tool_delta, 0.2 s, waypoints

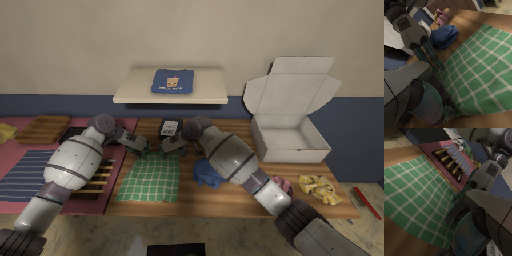R -89 678 530, 0 97 25, -100 0 -1, 62, tips 21 17 153, 30 99 155, 6 99 154. L -253 692 547, 0 98 21, -100 0 0, 0, tips 21 -44 154, 30 -61 154, 6 -60 154. Base. Head 0 43. Camera 1504, 0 68 73, 100 0 0

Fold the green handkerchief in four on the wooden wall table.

R497505504500504500500t500499500i500500500m500500500 L500502500t502482494i499511496m500503498 B500500500 E499500
